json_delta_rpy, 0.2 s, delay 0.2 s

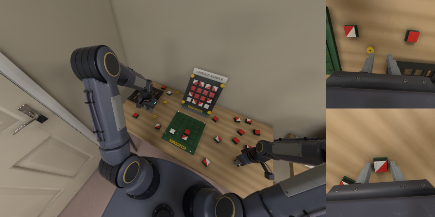R 339 -326 842, 0 0 -100, -57 82 0, 46. L 439 289 908, 0 0 -100, 14 99 0, 31. Base. Camera 42 27 1546, 56 22 -80, 37 -93 0

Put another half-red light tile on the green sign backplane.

{"right": {"grip": 0.26}}
